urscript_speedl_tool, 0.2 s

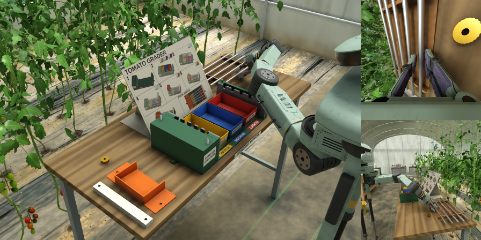R 302 923 1662, -52 74 42, 57 67 -47, 19. Base. Camera 957, 0 59 81, 100 0 0

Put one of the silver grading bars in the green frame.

speedl(in_tool([0.000, -0.003, 0.005, 0.00, 0.00, 0.00]), a=5)
rq_move(215)
set_base([0.000, 0.000, 0.00])
